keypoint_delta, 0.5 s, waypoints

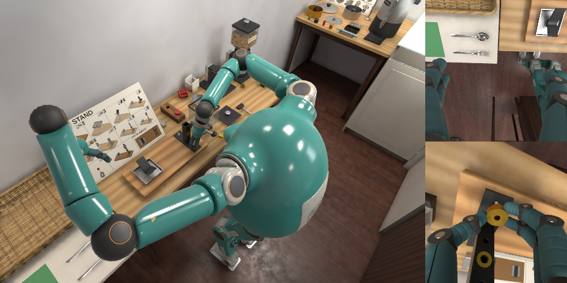R -42 984 766, -17 98 4, -30 -1 -95, 20, tips 0 -19 145, 12 18 146, -12 18 146. L -349 679 401, 0 100 1, 68 -1 73, 126, tips 0 75 145, 12 -74 147, -12 -74 147. Base. Camera 1059, 3 79 62, 100 -4 0

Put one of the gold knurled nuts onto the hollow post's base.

R501509500495501486504501514t500519492i500486495m500484494 L500500500 B500500500
